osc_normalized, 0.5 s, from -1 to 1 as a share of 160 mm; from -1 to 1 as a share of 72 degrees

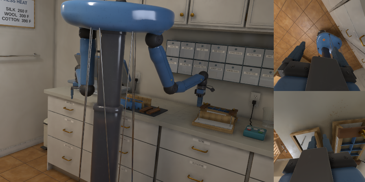R 405 -586 126, 0 -1 -100, 95 -32 1, 26. L 300 343 91, 0 0 -100, 26 -97 0, 94. Base. Camera -1530 -348 591, 97 13 -21, 15 -99 9

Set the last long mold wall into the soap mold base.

[0.326, 0.660, 0.002, -0.002, 0.000, -0.014, 0.46, 0.000, 0.000, 0.000, 0.000, 0.000, 0.000, -1.00, 0.000, 0.000, 0.000]
